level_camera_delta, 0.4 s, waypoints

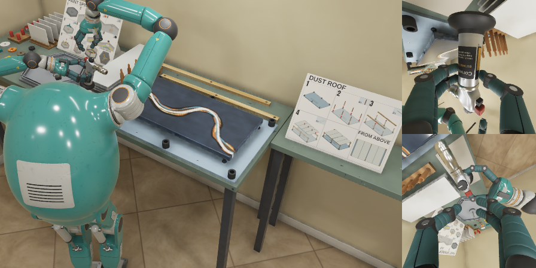R -464 815 1508, -32 93 20, -81 -16 -56, 26, tips 0 -22 145, 12 21 146, -12 20 146. L -481 946 1509, 89 37 25, -16 -27 95, 32, tips 0 24 145, 12 -25 146, -12 -25 146. Base. Camera 2000, 2 65 76, 100 -3 0

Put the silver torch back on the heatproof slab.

R501500500500500500499t500500500i500500500m500499500 L501500500500500500485t500468485i500525491m500525491 B519536507
